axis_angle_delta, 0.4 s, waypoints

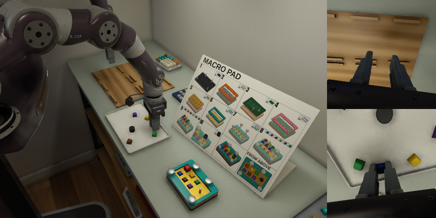R 477 37 17, -1 -1 -100, -14 99 0, 17. L 365 441 120, -1 -1 -100, -15 99 0, 36. Base. Camera 321 -674 683, 20 75 -63, 96 -27 -1

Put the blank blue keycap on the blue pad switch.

right position: 0.1 -0.2 1.3; gripper: 1.3
left position: 0.0 0.0 0.0
base: 0.0 0.0 0.0
